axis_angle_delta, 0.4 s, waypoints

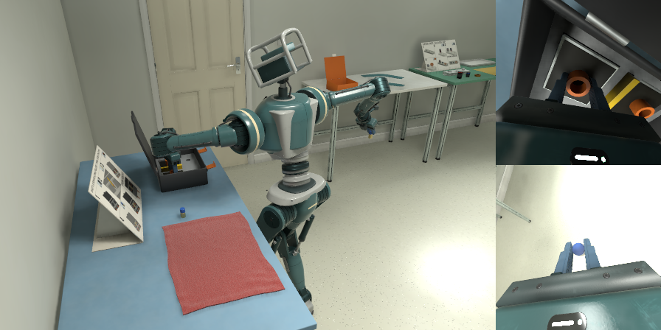R 7 -737 99, -3 -63 -78, -100 6 -1, 21. L 483 296 54, -1 0 -100, 99 -17 -1, 38. Base. Camera -998 1153 945, 66 -60 -46, -69 -73 -3

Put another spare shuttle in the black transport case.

right position: 0.0 0.0 0.0; gripper: 0.2
left position: 0.0 0.0 -0.8; gripper: 2.9
base: 0.0 0.0 0.0
